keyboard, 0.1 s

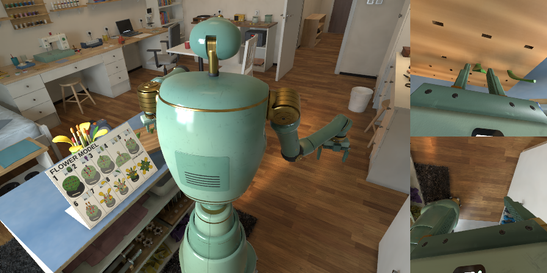R 604 834 958, 1 100 0, 97 -1 -23, 110. L -378 806 1273, -16 95 25, -85 0 -53, 38. Base. Camera 876, -3 57 82, 100 5 0

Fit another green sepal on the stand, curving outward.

L> f1 x38
